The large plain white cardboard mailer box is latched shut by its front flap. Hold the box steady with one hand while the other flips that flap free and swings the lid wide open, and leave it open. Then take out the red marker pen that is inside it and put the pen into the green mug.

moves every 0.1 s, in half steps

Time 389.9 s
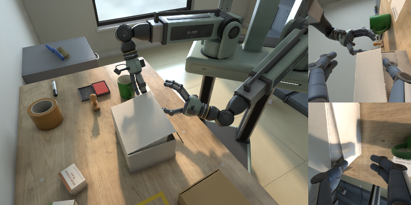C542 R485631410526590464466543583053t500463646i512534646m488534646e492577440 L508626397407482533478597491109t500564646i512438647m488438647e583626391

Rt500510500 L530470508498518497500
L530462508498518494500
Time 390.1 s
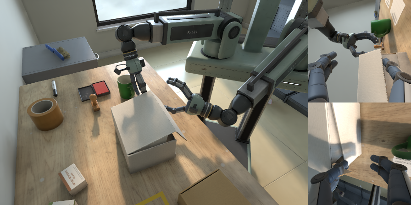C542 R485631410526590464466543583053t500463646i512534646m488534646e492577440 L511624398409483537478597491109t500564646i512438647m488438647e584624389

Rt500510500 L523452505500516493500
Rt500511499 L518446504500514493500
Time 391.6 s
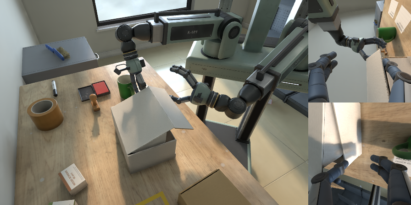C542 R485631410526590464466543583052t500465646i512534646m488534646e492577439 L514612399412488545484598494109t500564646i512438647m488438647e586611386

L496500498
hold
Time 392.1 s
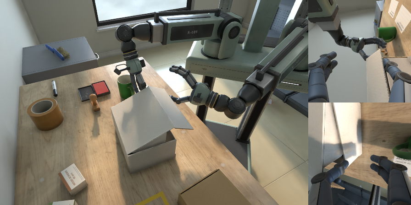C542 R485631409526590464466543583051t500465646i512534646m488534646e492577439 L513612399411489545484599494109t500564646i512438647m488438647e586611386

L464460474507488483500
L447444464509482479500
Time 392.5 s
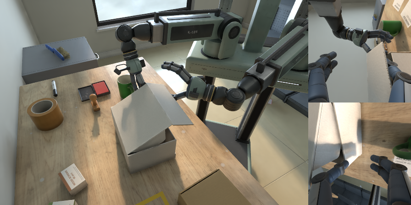C542 R485631409526590464466543583051t500465645i512534646m488534646e492577439 L508605395408495539494600497109t500564646i512438647m488438647e582601386

L419424455507476483500
L416424454508476484500
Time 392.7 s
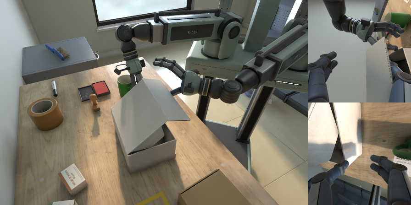C542 R485631409526590464465543583051t500465645i512534646m488534646e492577439 L499598390405501531501600500109t500564646i512438647m488438647e577594386

Rt500515498 L415426453507476485500
L412430452505476487500
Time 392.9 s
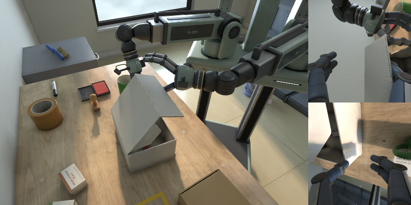C542 R485631409526590464465543583051t500465645i512534646m488534646e492577439 L492592387403505525505600502109t500564646i512438647m488438647e572588385

L409438452504476485500
L405446450502478486500
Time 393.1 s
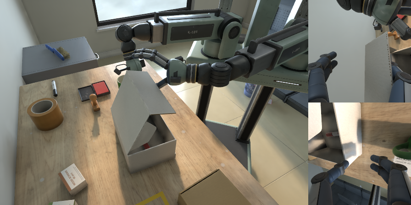C542 R485631409526590464465543583051t500465645i512534646m488534646e492577439 L485587383402509518509599504109t500564646i512438647m488438647e566582385

L401456447502478486500
L399468447502478486500
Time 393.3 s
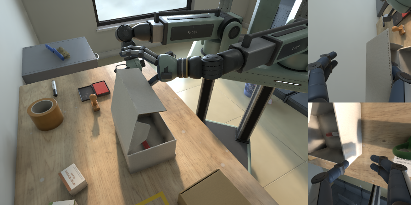C542 R485631409526590464465543583051t500465645i512534646m488534646e492577439 L477583378402513513513599505109t500564646i512438647m488438647e558576383

L396484446502476486500
L397498448502476486500
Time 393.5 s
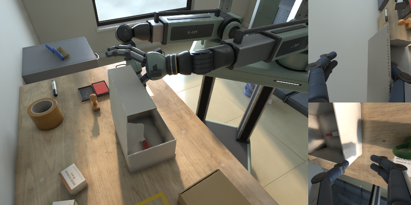C542 R485631409526590464465543583051t500465645i512534646m488534646e492577439 L469581374402517506517598507109t500564646i512438647m488438647e550573382

L404512451501476487500
L412522452499476488500
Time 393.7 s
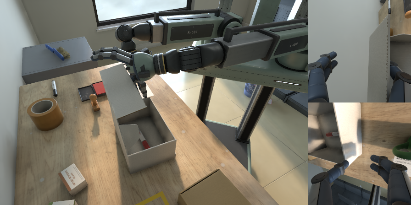C542 R485631409526590464465543583051t500465645i512534646m488534646e492577439 L460582370402521500520598508109t500564646i512438647m488438647e542571381

L424530458499478491500
L433532461497480492500
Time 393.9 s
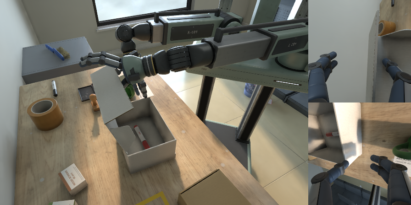C542 R485631409526590464465543583051t500465645i512534646m488534646e492577439 L454584366403523493523597509109t500564646i512438647m488438647e535572381

L444534469497480495500
L450534471495482496500
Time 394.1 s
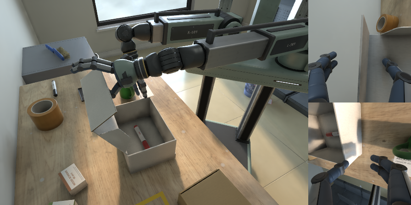C542 R485631409526590464465543583051t500465645i512534646m488534646e492577439 L449586363404525488524597510109t500564646i512438647m488438647e530573381

Rt500516498 L462530478496484498500
L476524483
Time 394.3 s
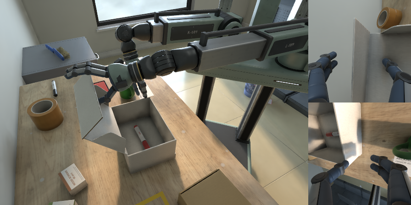C542 R485631409526590464465543583051t500465645i512534646m488534646e492577439 L445589361405526483524597509109t500564646i512438647m488438647e526575382

L497512495500494500500
L518504502500496500500
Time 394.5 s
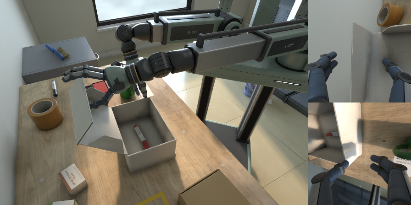C542 R485631409526590464465543583051t500466645i512534646m488534646e492577439 L444591360405526481524597510109t500564646i512438647m488438647e524576382

L547496501500496500500
L571492493500494500500
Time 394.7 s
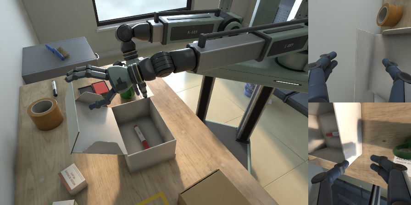C542 R485631409526590464465543583051t500466645i512534646m488534646e492577439 L447591361405525480524597510109t500564646i512438647m488438647e527576383

L594490477500490500500
L609490460500488500500
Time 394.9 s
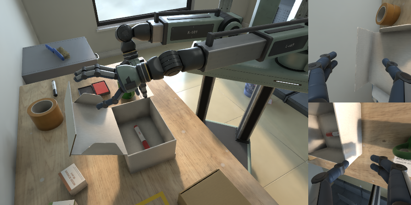C542 R485631409526590464465543583051t500466645i512534646m488534646e492577439 L454590360406525478524597510109t500564646i512438647m488438647e534576384

L616492439500484500500
L618492424502482499500
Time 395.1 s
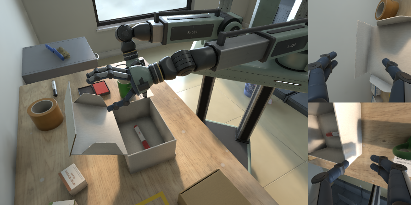C542 R485631409526590464465543583051t500466645i512534646m488534646e492577439 L461589357407525475523597511109t500564646i512438647m488438647e542575383

L616494418502480499500
L615492416500480500500
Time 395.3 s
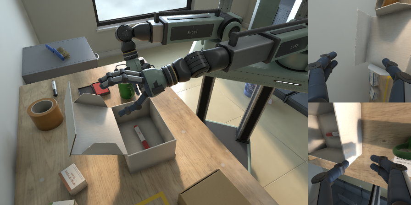C542 R485631409526590464465543583051t500466645i512534646m488534646e492577439 L471589351408526470523597512109t500564646i512438647m488438647e550574380

L616494415500480500500
L616494415500480500500
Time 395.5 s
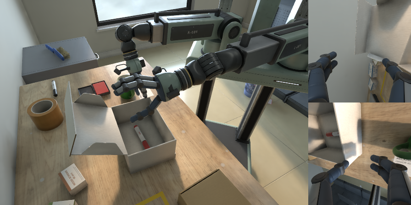C542 R485631409526590464465543583051t500466645i512534646m488534646e492577439 L483588342410525464522597514109t500564646i512438647m488438647e558574378

L616494415500480500500
L615494416500480500500
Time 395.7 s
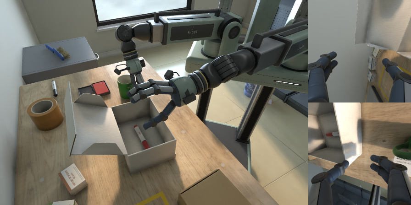C542 R485631409526590464465543583051t500466645i512534646m488534646e492577439 L490587337412525460521597515109t500564646i512438647m488438647e566574375

L606494422499482498500
L593494431499484498500
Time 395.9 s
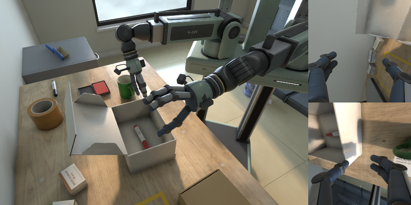C542 R485631409526590464465543583051t500466645i512534646m488534646e492577439 L502587328415525454520597516109t500564646i512438647m488438647e573573372

L571494447500486500500
L548496461
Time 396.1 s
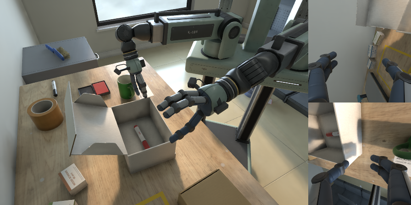C542 R485631409526590464465543583051t500466645i512534646m488534646e492577439 L509586323417525451520597517109t500564646i512438647m488438647e578573370

L525498477500494500500
hold
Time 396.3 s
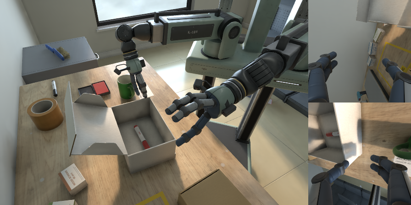C542 R485631409526590464465543583051t500466645i512534646m488534646e492577439 L512586321418525449519597517109t500564646i512438647m488438647e580573369

hold
hold
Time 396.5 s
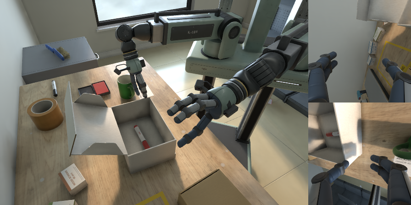C542 R485631409526590464465543583051t500466645i512534646m488534646e492577439 L513586321418525449519597517109t500564646i512438647m488438647e580573369

hold
R501512502t500507499i500498500m500498500
R501506502t500509498i500494499m500494499
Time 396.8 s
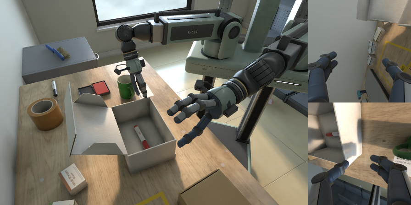C542 R485631409526590465466543583050t500465645i512533646m488533646e492577439 L512586321418525449519597517109t500564646i512438647m488438647e580573369

R501494502t500515497i500490498m500490498
R502482499507498503500t500519496i500488498m500488498
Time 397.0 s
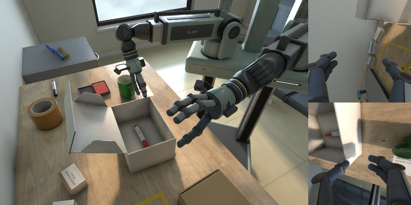C542 R485630409526590465466542584044t500467645i512528646m488528646e492577439 L512586321418525449519597517109t500564646i512438647m488438647e580573369

R504470495505492504500 L502500499
R507466490505484507500t500494502i500506502m500506502
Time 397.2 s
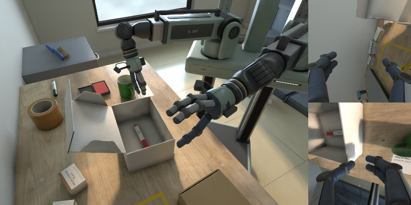C542 R485629409526591467464541584024t500481642i512522645m488522645e493575438 L512586320418525449519597517109t500564646i512438647m488438647e580573369

R513466481503474510500i500509502m500509502
R519472472501466512500
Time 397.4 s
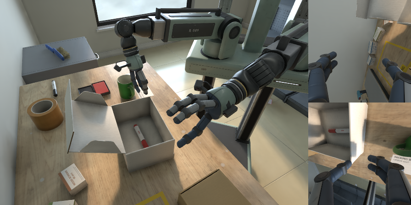C542 R486626408525592469458539582038t500472645i512527646m488527646e493572436 L512586321418525449519597517109t500564646i512438647m488438647e580573369

R522478462499458513500
R524482458500454514500
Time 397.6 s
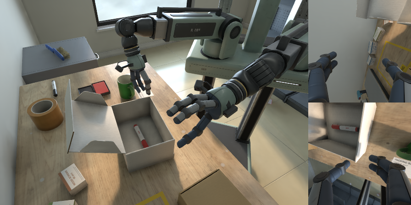C542 R488623405525593473445537575045t500468646i512530647m488530647e495570433 L512586320418525449519597517109t500564646i512438647m488438647e580573369

R526484457499452516500i500501500m500501500
R527486459499452516500
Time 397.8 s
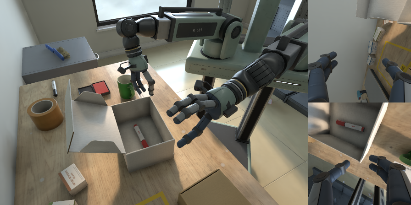C542 R490622401524594476434534567045t500468646i512530647m488530647e496569428 L512586320418525449519597517109t500564646i512438647m488438647e580573369

R527486459499452516500
R526486457499452516500
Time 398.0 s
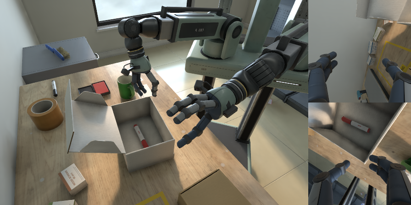C542 R492621398523595479424531557045t500468646i512531647m488531647e498568425 L512586320418525449519597517109t500564646i512438647m488438647e580573369

R523486457499452516500
R522488455499452516500
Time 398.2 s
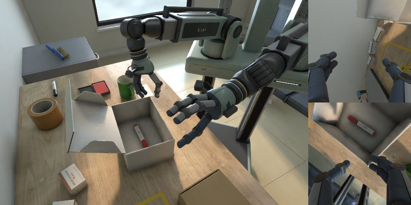C542 R494620395522596482415528545045t500468646i512531647m488531647e500566420 L512586320418525449519597517109t500564646i512438647m488438647e580573369

R517490451499452516500
R511494446499454516500
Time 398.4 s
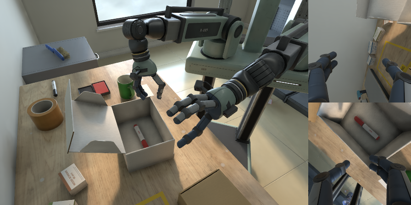C542 R495619391520597485409524533045t500468646i512531647m488531647e502565416 L512586320418525449519597517109t500564646i512438647m488438647e580573369

R502498440499454516500
R495500437499452516500
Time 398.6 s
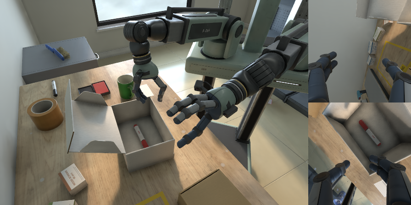C542 R495619387518597486405521524045t500468646i512531647m488531647e503564411 L512586320418525449519597517109t500564646i512438647m488438647e580573369

R490502434499452516500
R489504432496452515500
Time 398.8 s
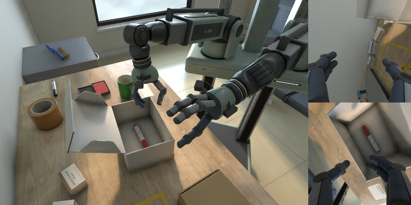C542 R494620380515598489401515507045t500468646i512531647m488531647e503564405 L512586320418526449519597517109t500564646i512438647m488438647e580573369

R489504432496452515500
R489504432499452516500
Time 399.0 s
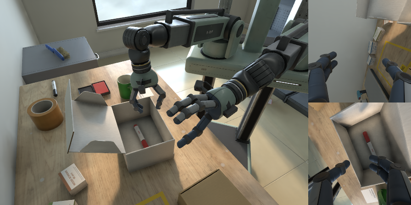C542 R493620375512599490401511493045t500468646i512531647m488531647e503564400 L512586320418526449519597517109t500564646i512438647m488438647e580573369

R489504432499452516500
R488504435499454516500
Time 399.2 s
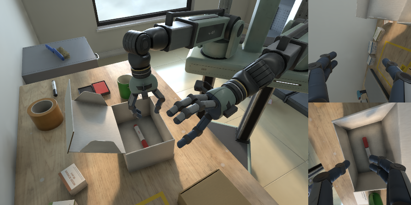C542 R492621369509599491402507479045t500468646i512531647m488531647e503564394 L512586320418526449519597517109t500564646i512438647m488438647e580573369

R489502439498458514500
R492502447498462514500
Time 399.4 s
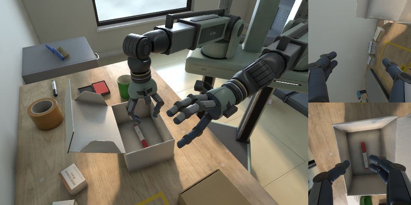C542 R490621364506599492405503468045t500468646i512531647m488531647e503564389 L512586320418526449519597517109t500564646i512438647m488438647e580573369

R493502459498470511500
R496502471499480508500
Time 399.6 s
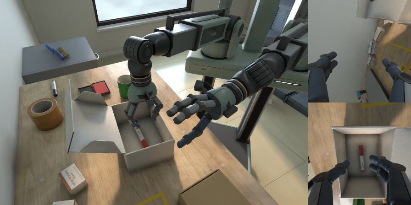C542 R490621361504600492408500461045t500468646i512531647m488531647e504564385 L512586320418526449519597517109t500564646i512438647m488438647e580573369

R498500484501488504500
hold
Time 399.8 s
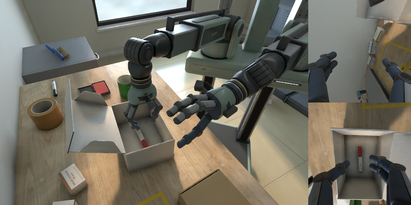C542 R490622360503600492410499457045t500468646i512531647m488531647e504564384 L512586320418526449519597517109t500564646i512438647m488438647e580573369

R500498497500498500500
R500498500
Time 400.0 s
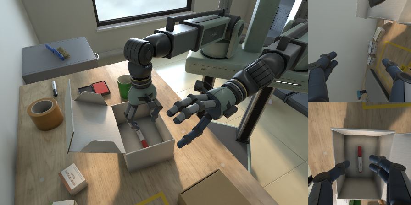C542 R490622359503600492410499456045t500468646i512531647m488531647e504564383 L512586320418525449519597517109t500564646i512438647m488438647e580573369

hold
hold
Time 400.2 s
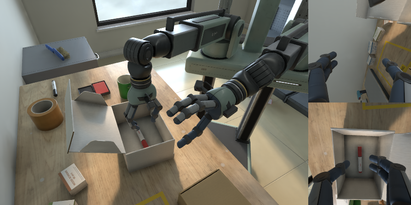C542 R489622359503600492410499456045t500468646i512531647m488531647e504564383 L512586320418525449519597517109t500564646i512438647m488438647e580573369

hold
hold
R501498502
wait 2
R500514500500502500500
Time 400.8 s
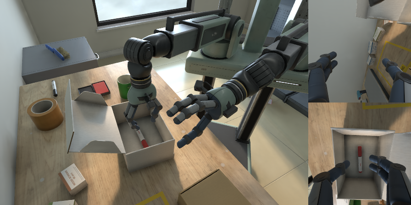C542 R489622360503600492410499456045t500468646i512531647m488531647e504564384 L512586320418525449519597517109t500564646i512438647m488438647e580573369

R500532500t500501500i500499500m500499500
R500558500502504499500
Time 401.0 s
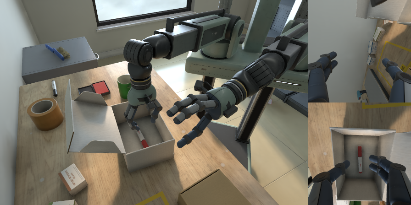C542 R489623360503600492410499457045t500468646i512531647m488531647e504566384 L512586320418525449519597517109t500564646i512438647m488438647e580573369

R500576497500504497500i500499500m500499500
R502590496t500506499i500497500m500497500
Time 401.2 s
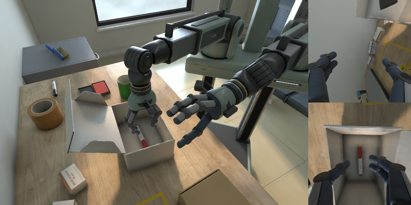C542 R489627360503600492409499458044t500469646i512530647m488530647e503571383 L512586320418526449519597517109t500564646i512438647m488438647e580573369

R503594493t500504500i500496500m500496500
R503588493t500505499
